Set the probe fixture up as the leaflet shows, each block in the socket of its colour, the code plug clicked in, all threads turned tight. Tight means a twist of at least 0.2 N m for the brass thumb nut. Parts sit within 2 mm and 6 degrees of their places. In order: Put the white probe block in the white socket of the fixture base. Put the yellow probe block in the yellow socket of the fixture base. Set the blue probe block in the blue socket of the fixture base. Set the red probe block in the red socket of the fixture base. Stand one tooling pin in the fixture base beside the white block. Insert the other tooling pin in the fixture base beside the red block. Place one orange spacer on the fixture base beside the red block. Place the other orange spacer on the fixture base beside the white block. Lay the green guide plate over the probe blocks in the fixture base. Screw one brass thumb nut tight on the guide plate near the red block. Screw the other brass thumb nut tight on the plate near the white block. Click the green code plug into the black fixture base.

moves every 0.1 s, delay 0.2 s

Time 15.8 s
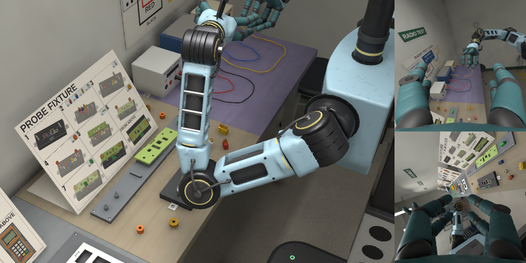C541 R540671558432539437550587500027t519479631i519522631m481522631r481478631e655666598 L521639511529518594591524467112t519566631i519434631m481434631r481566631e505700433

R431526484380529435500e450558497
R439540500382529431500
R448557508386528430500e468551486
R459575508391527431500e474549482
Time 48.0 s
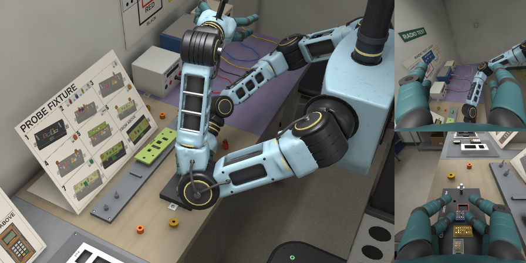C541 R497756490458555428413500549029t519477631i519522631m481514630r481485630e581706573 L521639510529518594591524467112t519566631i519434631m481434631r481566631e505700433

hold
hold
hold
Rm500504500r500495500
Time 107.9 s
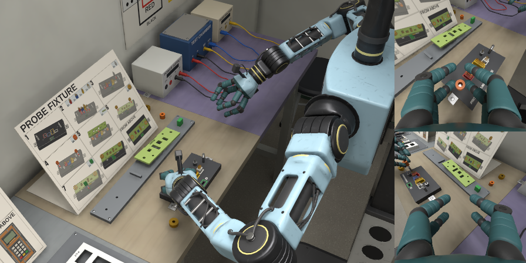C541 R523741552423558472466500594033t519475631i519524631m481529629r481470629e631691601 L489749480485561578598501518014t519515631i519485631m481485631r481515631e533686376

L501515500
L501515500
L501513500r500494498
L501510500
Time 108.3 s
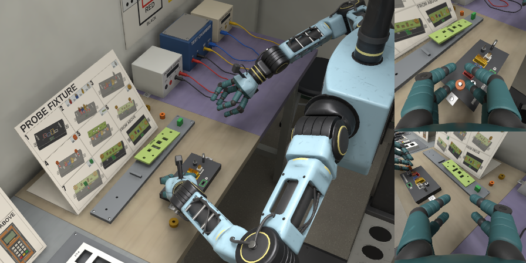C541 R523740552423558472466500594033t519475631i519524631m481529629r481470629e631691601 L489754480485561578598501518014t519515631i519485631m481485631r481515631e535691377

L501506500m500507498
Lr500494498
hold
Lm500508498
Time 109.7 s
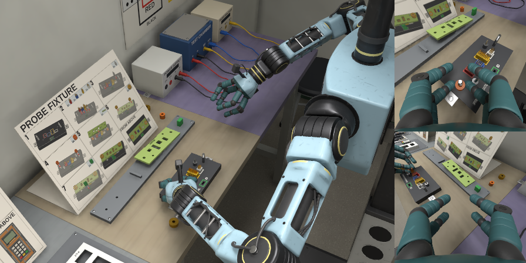C541 R523741552423558472466500594033t519475631i519524631m481529629r481470629e631691601 L489756480485561578598501518025t519521631i519480631m481483630r481516630e536694378

Lm500497501r500505501
Lr500506501
hold
Lr500507502
Lr500507502
Lt500501499i500499500m500498500r500509502
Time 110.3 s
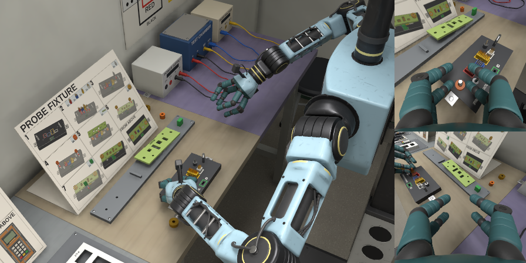C541 R523741552423558472466500594033t519475631i519524631m481529629r481470629e631691601 L489756480485561578598501518026t519521631i519479631m481480631r481518630e536694378

Lr500510502
Lt500501500r500511503
Li500499500
Lr500512503
hold
Lr500513502
hold
Lr500514502
R498500502500501500500t500502500i500498500m500498502r500503502 L503498501
R489502505500504501500 L503491501r500515503
R478504509500507501500m500497502 L503482501
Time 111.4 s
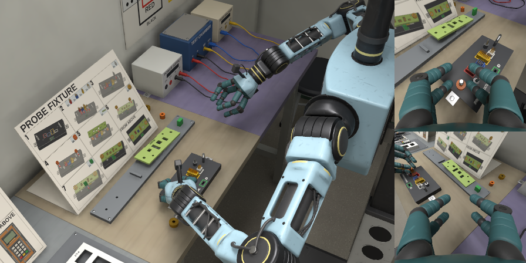C541 R523741552423558472466500594033t519475631i519524631m481529629r481470629e631691601 L489756480485561578598501518028t519522631i519478631m481478631r481519630e536694378

R466507512500512502500m500496501r500504501 L502472500501500500500r500515502
R456508516500518502500m500495500r500504500e468528487 L500467500502500500500r500514502
R448510519500524502500r500504500e461536480 L494465500503500500500r500509501
R442510521500530503500t500503499i500496499m500496499e455540472 L487468500503501500500r500499500
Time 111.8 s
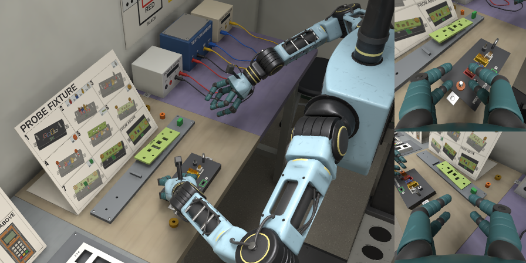C541 R516742554421557477472500596029t519477631i519523631m481527631r481473631e627695600 L489752480485561578598501518028t519522631i519478631m481478631r481526632e534689377

R438511521500533504500t500501500i500500499m500499500r500502500e450542463 L481478499503501500500r500490498
R438511521500534504500t500499500i500501500e447539457 L479488499503501500500r500489498e498510503
R441512520501532504500t500498500e446531453 L485495499r500491498e498509503
R447514518501529503500t500499500e448523453 Le499506502
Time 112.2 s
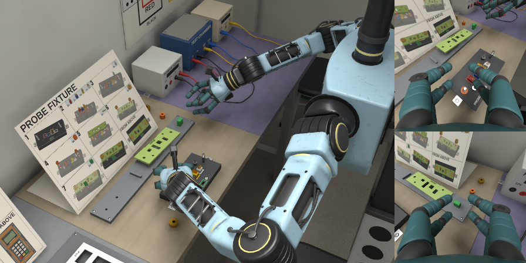C541 R498746561417555500500500600026t519479631i519521631m481522631r481477631e613706593 L486742480485559579598500518028t519522631i519478631m481478631r481531633e533683376

R455516515501523503500e455517454 L499498500
R465518512501518502500e465515456 Lr500499500
R478520508501512502500e477513464
R489520504501507501500e487512472
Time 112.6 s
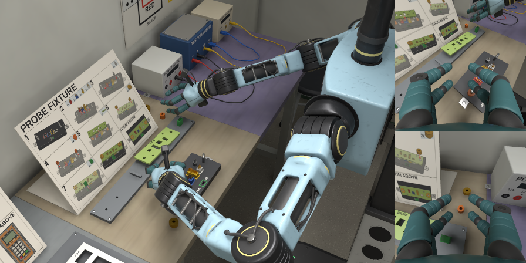C541 R478751569420553528533500594029t519477631i519523631m481523631r481477631e594716576 L481741480486558581598500517028t519522631i519478631m481478631r481523631e532685377

R496515502
hold
hold
hold
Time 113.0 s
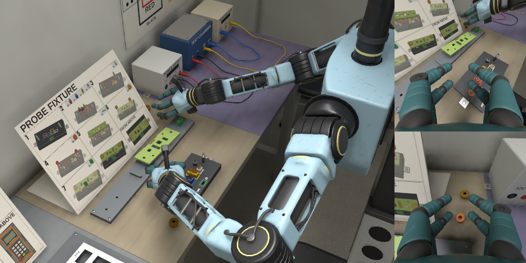C541 R474756571422552535541500591029t519477631i519523631m481523631r481477631e591718569 L481741480486557581598500517028t519522631i519478631m481478631r481522631e532685377

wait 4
R502499501
hold
hold
hold
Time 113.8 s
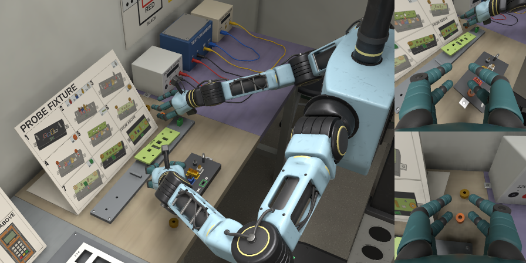C541 R474757571422551535541500591029t519477631i519523631m481523631r481477631e591719569 L481741480486557581598500517028t519522631i519478631m481478631r481522631e532685377

R501503500
R500506500
R500506499
R500505500e499504492
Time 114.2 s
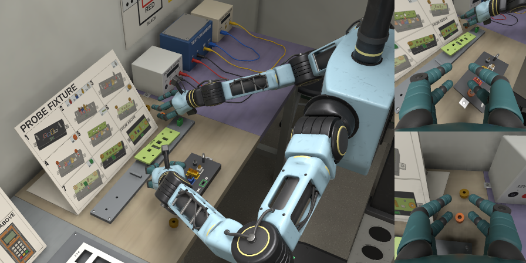C541 R474758571422551535541500591029t519477631i519523631m481523631r481477631e591719569 L481741480486557581598500517028t519522631i519478631m481478631r481522631e532685377

R501506500e500506491
R502507500e501506490
R502506500
hold
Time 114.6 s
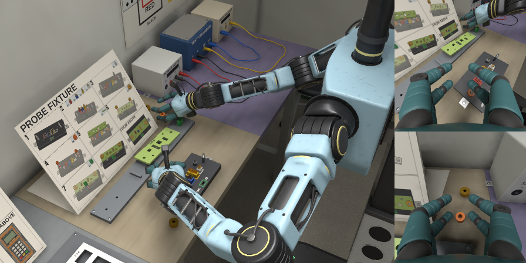C541 R473760571422552535541500591029t519477631i519523631m481523631r481477631e591720567 L481741480486557581598500517028t519522631i519478631m481478631r481522631e532685377

hold
hold
hold
Rt500504500i500495500m500495500r500504500
hold
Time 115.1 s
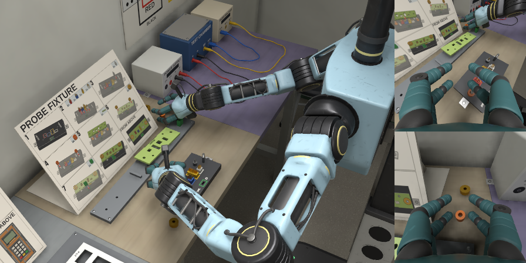C541 R473761571422551535541500591029t519477631i519523631m481523631r481477631e591721565 L481741480486557581598500517028t519522631i519478631m481478631r481522631e532685377

Rt500504500m500495500r500504500
Rt500504500i500495500m500495500r500504500
Rt500504500i500496500m500496500r500504500
Rr500504500
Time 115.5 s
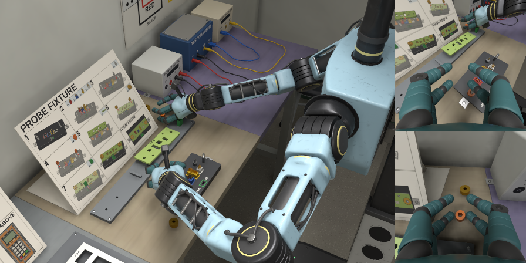C541 R473761571422551535541500591021t519482631i519518631m481518631r481481631e591721565 L481741480486557581598500517028t519522631i519478631m481478631r481522631e532685377

Rt500506498i500490497m500490497r500509497
Rt500512494i500480490m500479490r500520491
R501495500t500515492i500476487m500474486r500525487
R501488500t500509496i500485492m500479489r500521490
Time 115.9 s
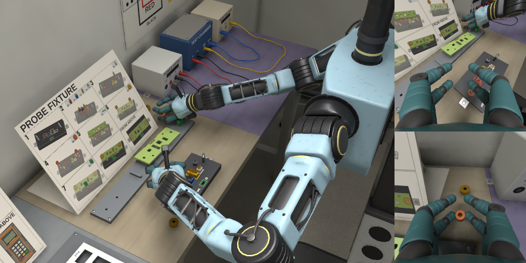C541 R473761571422551535541500591009t519487630i519512630m481515631r481484631e591721565 L481741480486557581598500517028t519522631i519478631m481478631r481522631e532685377

R502479498500498500500t500502499i500496498m500485493r500516493
R504470495500496500500t500495502i500506502m500495498r500506498
R509464488500494500500t500493503i500509504m500499500r500502499
R515460477500491500500e512497518
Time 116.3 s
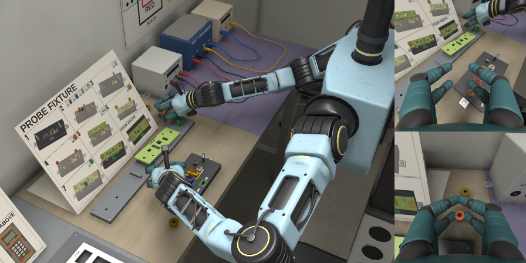C541 R474757570422552535540499592000t519492627i519504626m481513630r481485630e591721566 L481741480486557581598500517028t519522631i519478631m481478631r481522631e532685377

R523464465500488500500t500501500i500499500m500491497r500510497e516498518
R529473454500485500500t500509496i500487494m500481492r500519492e519501515
R533482447500483500500t500514493i500480489m500476487r500525488e521503511
R536489443500482500500t500510496i500485492m500478489r500522489e521505509
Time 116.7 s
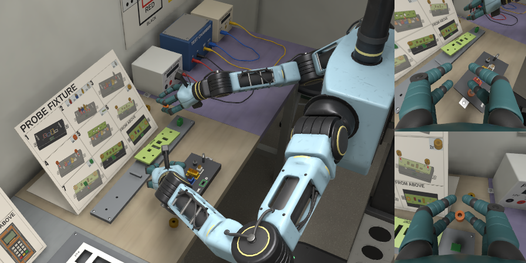C541 R478745562419551527531499595006t519487629i519510629m481514630r481484630e595720571 L481741480486557581598500517028t519522631i519478631m481478631r481522631e532685377

R537492441500481500500t500503499i500495497m500483492r500517492e519505507
R537494440500481500500t500496502i500505502m500493498r500508497e517504505
R537495441500481500500t500493503i500510504m500499500r500502500e514504503
R537495441499482500500t500493502r500503499e512504501
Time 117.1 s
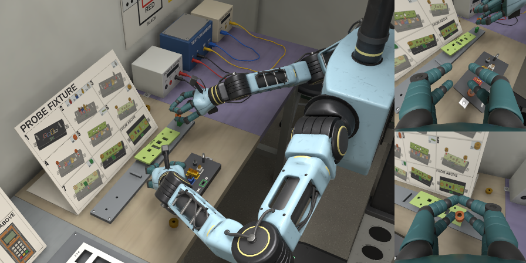C541 R489742544415551511512499599000t519492628i519504626m481513630r481485630e602721574 L481741480486557581598500517028t519522631i519478631m481478631r481522631e532685377

R535497443499483500500t500497501i500504501m500495498r500506498e509505498
R533498447499486500500t500505498i500493497m500488495r500513495e507506495
R529503454500488500500t500511495i500484492m500480490r500521490
R524508462500491500500t500515493i500479489m500474486r500526487
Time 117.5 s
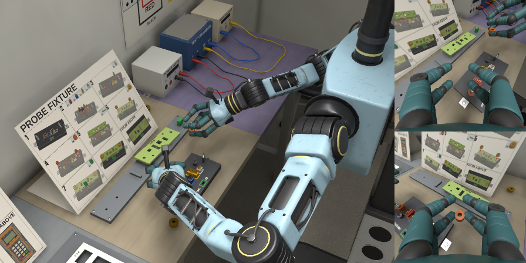C541 R501740522414551492491499600008t519486630i519510629m481514630r481484630e607723574 L482741480486557581598500517028t519522631i519478631m481478631r481522631e532685377

R517513473500494500500t500510496i500486493m500476488r500524488
R511516484499496500500t500502499i500497498m500485493r500516493
R506515492t500495502i500507503m500495498r500506498
Rt500492503i500510504m500499500r500502500
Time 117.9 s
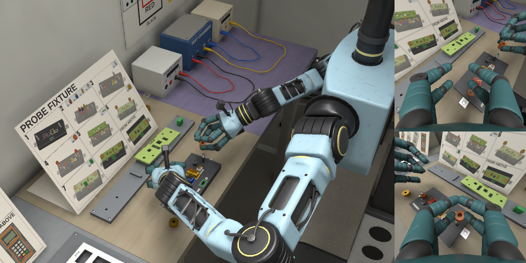C541 R506743512415551486483499599000t519492627i519503626m481513630r481485630e609725572 L482741480486557581598500517028t519522631i519478631m481478631r481522631e532685377

Rr500502499
Rt500501500i500499500m500490497r500510497
Rt500510496i500487494m500481492r500519492
R501500501t500516492i500478488m500474486r500526486
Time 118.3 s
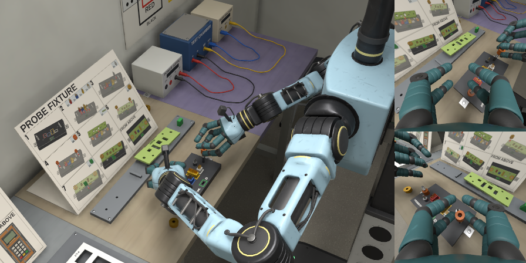C541 R507746511416551485482500598010t519485630i519511629m481515631r481484631e610727571 L481741480486557581598500517028t519522631i519478631m481478631r481522631e532685377

Rt500511494i500483490m500476487r500525487
Rt500493504i500512505m500502501r500501501
R501501501t500492504
R500503501i500512505
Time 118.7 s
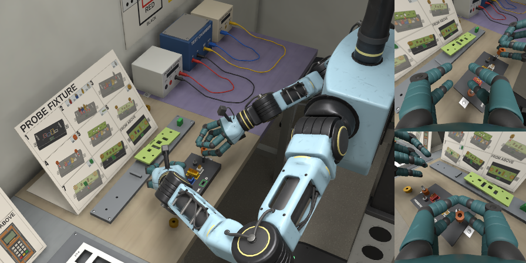C541 R507746511416551484482500598000t519491627i519504626m481513630r481485630e610727571 L481741480486557581598500517028t519522631i519478631m481478631r481522631e532685377

R500505501499500499500
R501506501
R501508501
R501511501500500500500r500502499
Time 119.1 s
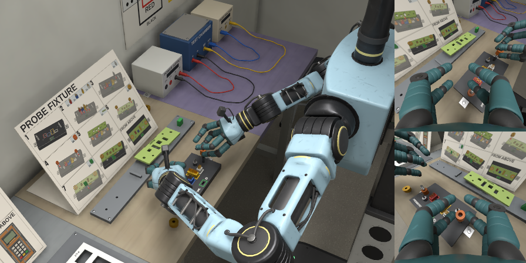C541 R507748511416552484482500598014t519485631i519515631m481516632r481484632e610727571 L481741480486557581598500517028t519522631i519478631m481478631r481522631e532685377

R501513500t500501500i500499500m500498500r500503499e502501499
R501515500e502501499
R501516501e502501499
R501515501m500498499r500503499
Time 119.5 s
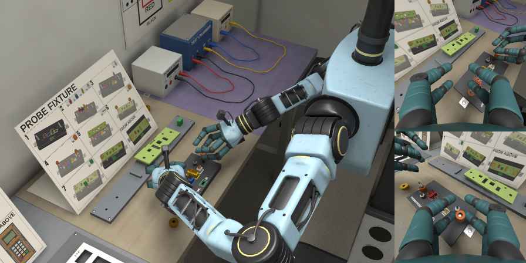C541 R507751511416552484482501598014t519485631i519515631m481516632r481484632e611727570 L482741480486557581598500517028t519522631i519478631m481478631r481522631e532685377

R501512501
R501509500m500498499r500504499
Rm500498499
hold
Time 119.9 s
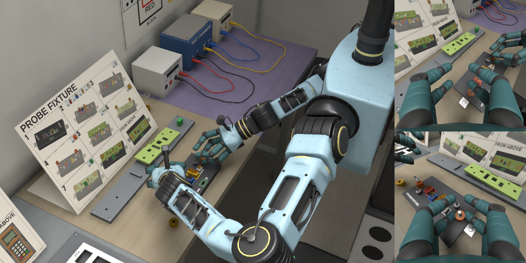C541 R507756511416552484482500598013t519486631i519514631m481515631r481484632e612728570 L481741480486557581598500517028t519522631i519478631m481478631r481522631e532685377

Rr500505498
Rm500497499
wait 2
Rt500494500i500506500m500504499r500498499
Rm500505499r500497499
Rm500505499r500496499
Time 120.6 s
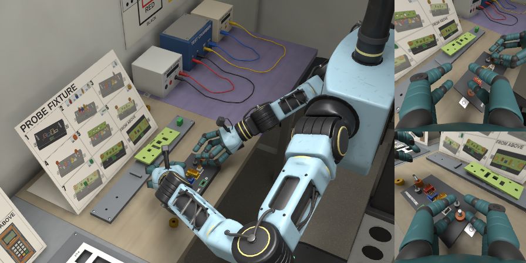C541 R507757511416552484482500598013t519485631i519514631m481515631r481485631e612728569 L482741480486557581598500517028t519522631i519478631m481478631r481522631e532685377

Rm500503500
Rr500497500
Rm500501501r500498501
hold
hold
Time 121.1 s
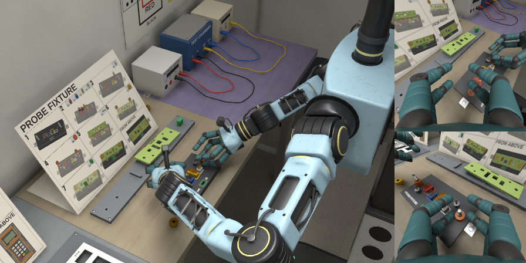C541 R507757511416552484482500598025t519480631i519520631m481521631r481480631e612728569 L481741480486557581598500517028t519522631i519478631m481478631r481522631e532685377

R502491501 L499500508496509500500t500512500i500488500m500488500r500512500e495521510
R502482501 L498501517493520500500t500520500i500480500m500480500r500520500
R502472504 L497502527488533500500
R503467508500499500500 L498502533485543501500m500488500
R508467522500497499500e502482528 L499502536482551504500
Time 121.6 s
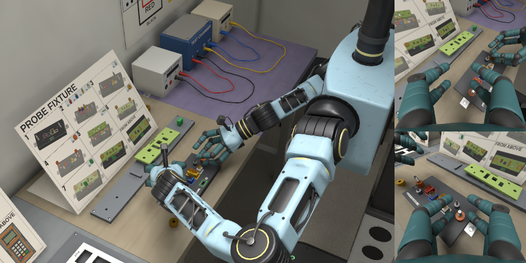C541 R507754511416552484482500598025t519480631i519520631m481521631r481479631e612728570 L481741481492560580600500510046t519531631i519470631m481470631r481530631e531691379

R514471536501495498500e511473540 L501500537480556508500
R520479550501493498500e522464549 L502499535480559512500
R523486557501492497500e530458550 L503499531481560515500
R524491559501492497500e534454547 L503499527484561518500
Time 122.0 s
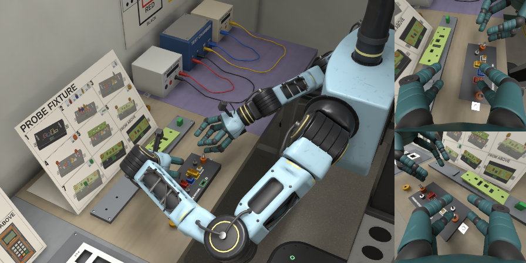C541 R510744519417553482479500598025t519480631i519520631m481521631r481479631e614720581 L481744493531575558587501452068t519542631i519458631m481459631r481542631e514705409

R523494557501493497500e535452541 L503500524487561520500
R521496553501494498500e532453533 L502501521490560521500
R519497548500495498500 L501502519494560523500
R516497541500496499500 L500503517498560523500
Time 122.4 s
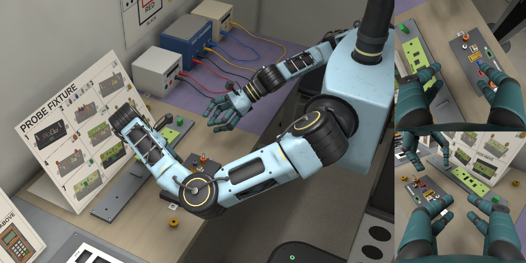C541 R517741537421556476470500595025t519480631i519520631m481521631r481479631e626706595 L482745501542589518537502407068t519542631i519458631m481458631r481542631e505700432

R513497533500497499500 L499504516502560523500
R508498522 L497504515505561520500
L495504515507561517500
L493504517507562510500
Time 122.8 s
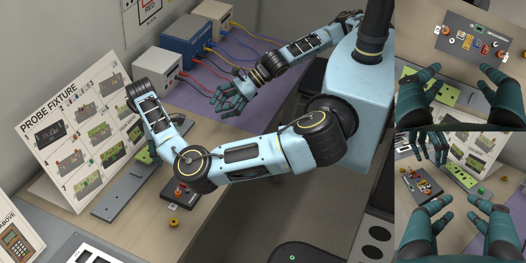C541 R523740550423557472466500594025t519480631i519520631m481521631r481479631e633695600 L482746507521598495470501405068t519542631i519458631m481458631r481542631e504696441

L491503519504563505500
L489503522502564502500
L488504525501564501500
R501499499 L487505527501562501500
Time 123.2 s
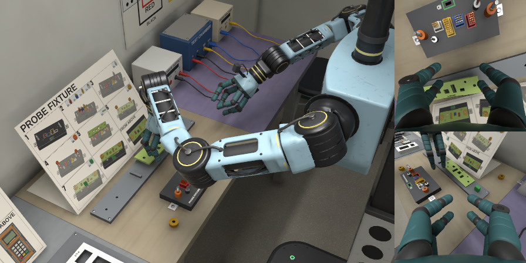C541 R523740552423557472466500594025t519480631i519520631m481521631r481479631e633694600 L479747511506600493421501439068t519542631i519458631m481458631r481542631e504695444

L487506528501559501500
L488509527501553501500
L490512525501546500500
L493516519501534500500
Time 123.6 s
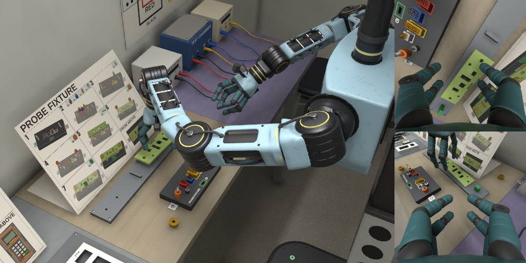C541 R523740552423557472466500594025t519480631i519520631m481521631r481479631e633694600 L475749520500600491400501505068t519542631i519458631m481458631r481542631e505691455

L496518512500523501500
L498514505500513501500
L500508501
hold
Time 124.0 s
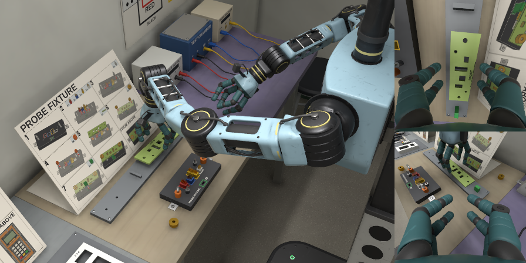C541 R523740552423557472466500594025t519480631i519520631m481521631r481479631e633694600 L472755528497600492412501548068t519542631i519458631m481458631r481542631e509690465

hold
hold
hold
hold
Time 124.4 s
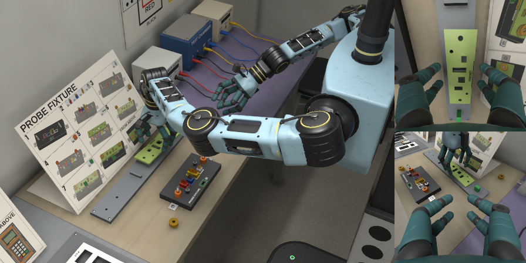C541 R523740552423557472466500594025t519480631i519520631m481521631r481479631e633694600 L472756528496600492414501551068t519542631i519458631m481458631r481542631e509691465

hold
R500500497 L500499498
hold
R500500497
L501500498
R501500498
hold
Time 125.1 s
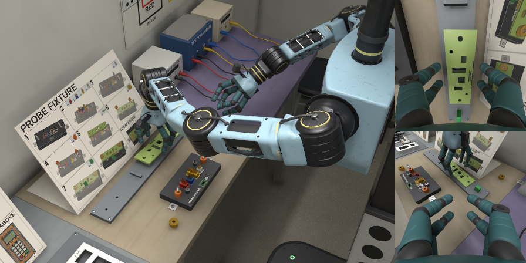C541 R523740552423557472466500594025t519480631i519520631m481521631r481479631e633695600 L472756528496600492414501551068t519542631i519458631m481458631r481542631e509691465

L501499498
L501500498501500500500
L501504499
L501507499
L501509499
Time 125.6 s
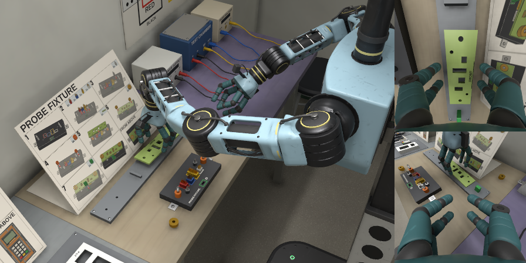C541 R523740551423557472466500594025t519480631i519520631m481521631r481479631e633695600 L472757528496600492414500551068t519542631i519458631m481458631r481542631e509691464

L501510499
L501510499
L501508499
L501505498
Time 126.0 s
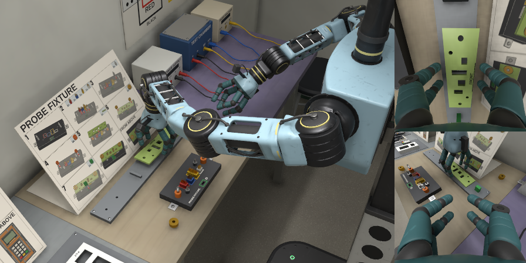C541 R523740551423557472466500594025t519480631i519520631m481521631r481479631e633695600 L472760528496600493414500551068t519542631i519458631m481458631r481542631e510692465

hold
hold
hold
Lt500495500i500505500m500505500r500495500
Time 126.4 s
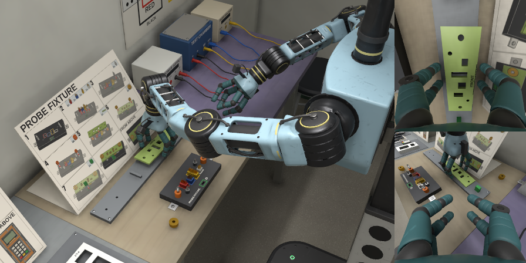C541 R523740551423557472466500594025t519480631i519520631m481521631r481479631e633695600 L472761528496600493414500551068t519542631i519458631m481458631r481542631e510693465

Lt500488500i500512500m500512500r500488500
Lt500488500i500512500m500512500r500488500
Lt500497500i500506500m500506500r500494500
Lt500490497i500518496m500518496r500482496
Lt500478494i500535489m500535489r500466489
